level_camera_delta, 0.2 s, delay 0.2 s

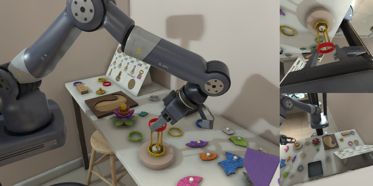R 59 336 484, -54 78 31, -50 0 -87, 58. Base. Camera 1286, 0 44 90, 100 0 0

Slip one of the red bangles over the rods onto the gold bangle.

R500553500500500500494 B500500500
